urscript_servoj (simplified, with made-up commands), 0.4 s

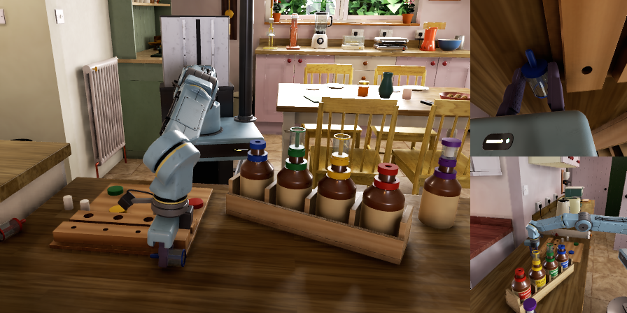R joints 2 79 -22 30 -9 88 -115, 775 -101 24, -3 -9 -100, -98 21 1, 32. Torso joints 468. Base. Camera 1453 -63 464, -93 13 -35, 13 99 1
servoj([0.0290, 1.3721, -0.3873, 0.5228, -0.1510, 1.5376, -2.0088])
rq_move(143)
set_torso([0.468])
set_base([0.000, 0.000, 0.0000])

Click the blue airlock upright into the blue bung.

servoj([0.0233, 1.3210, -0.3829, 0.5703, -0.1499, 1.5348, -2.0095])
rq_move(177)
